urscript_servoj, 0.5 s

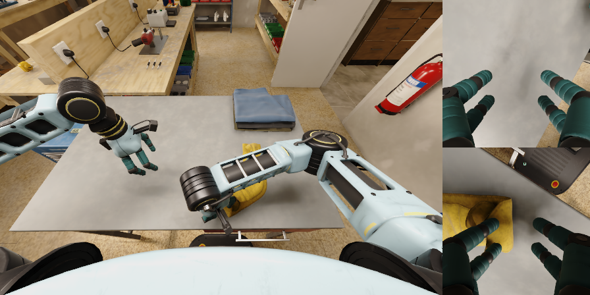R joints 68 8 -93 123 -114 107 173, 246 10 160, 9 -15 -98, -51 84 -18, 40, tips 19 -28 131, 19 28 131, -19 28 131, -19 -28 131. L joints 70 75 -64 133 95 -92 77, 356 230 266, 0 -14 -99, -94 -34 5, 58, tips 19 37 131, 19 -37 131, -19 -37 131, -19 38 131. Torso joints 693. Base. Head 0 55. Camera 125 2 661, 57 0 -82, 0 -100 0
servoj([1.1798, 0.1386, -1.6316, 2.1408, -1.9816, 1.8604, 3.0162]) # right
rq_move(164) # right
set_thumb([0.019, -0.028, 0.131]) # right
set_index([0.019, 0.028, 0.131]) # right
set_middle([-0.019, 0.028, 0.131]) # right
set_ring([-0.019, -0.028, 0.131]) # right
servoj([1.2203, 1.3082, -1.1095, 2.3146, 1.6617, -1.6020, 1.3450]) # left
rq_move(122) # left
set_thumb([0.019, 0.037, 0.131]) # left
set_index([0.019, -0.037, 0.131]) # left
set_middle([-0.019, -0.037, 0.131]) # left
set_ring([-0.019, 0.038, 0.131]) # left
set_torso([0.693])
set_base([0.000, 0.000, 0.0000])
set_head([-0.0014, 0.9585])

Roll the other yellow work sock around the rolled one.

servoj([1.1770, 0.2045, -1.6819, 2.1514, -2.0354, 1.8348, 2.9813]) # right
rq_move(163) # right
servoj([1.2215, 1.3069, -1.1088, 2.3135, 1.6631, -1.6033, 1.3455]) # left
set_thumb([0.019, 0.038, 0.131]) # left
set_index([0.019, -0.038, 0.131]) # left
set_middle([-0.019, -0.038, 0.131]) # left
set_base([0.000, 0.000, -0.0002])
